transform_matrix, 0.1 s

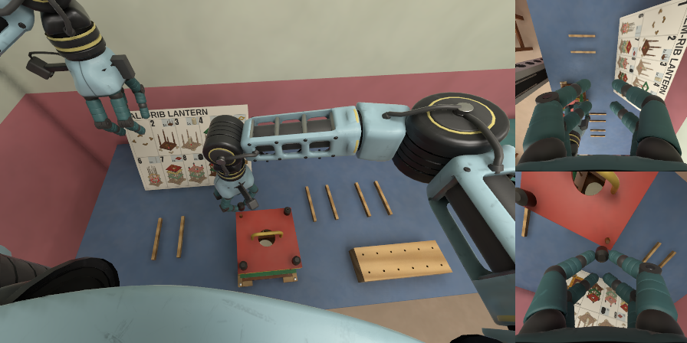R 344 107 233, 0 -1 -100, -69 73 -1, 15, tips 19 -15 131, 19 17 131, -19 10 129, -19 -12 130. L 382 312 434, 0 0 -100, 96 26 0, 28, tips 19 22 131, 19 -22 131, -19 -22 131, -19 21 131. Base. Camera 123 16 719, 54 9 -84, 17 -98 0
right matrix: -0.727 -0.686 -0.005 0.344 -0.686 0.727 -0.013 0.107 0.012 -0.006 -1.000 0.233; gripper: 0.015; thumb: 0.019 -0.015 0.131; index: 0.019 0.017 0.131; middle: -0.019 0.010 0.129; ring: -0.019 -0.012 0.130
left matrix: -0.264 0.965 -0.003 0.382 0.965 0.264 0.000 0.312 0.000 -0.003 -1.000 0.434; gripper: 0.028; thumb: 0.019 0.022 0.131; index: 0.019 -0.022 0.131; middle: -0.019 -0.022 0.131; ring: -0.019 0.021 0.131
base: 0.000 0.000 0.000

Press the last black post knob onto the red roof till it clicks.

right matrix: -0.706 -0.708 0.000 0.344 -0.708 0.706 0.003 0.119 -0.002 0.002 -1.000 0.231; gripper: 0.001; thumb: 0.019 -0.011 0.130; index: 0.019 0.012 0.129
left matrix: -0.264 0.965 -0.003 0.382 0.965 0.264 0.000 0.311 0.001 -0.003 -1.000 0.434; index: 0.019 -0.023 0.131; ring: -0.019 0.021 0.130
